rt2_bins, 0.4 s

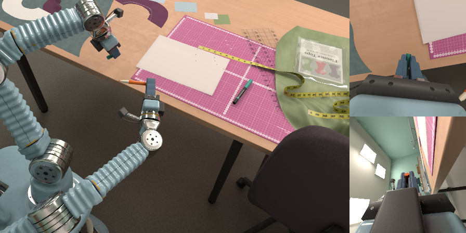R 238 545 834, -48 87 11, -17 3 -98, 11. L 51 606 836, 3 37 -93, 93 -35 -11, 12. Camera 585 -57 1608, -22 54 -81, 88 46 7

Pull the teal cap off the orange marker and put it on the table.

0 128 128 128 128 128 128 254 115 168 111 122 110 175 255
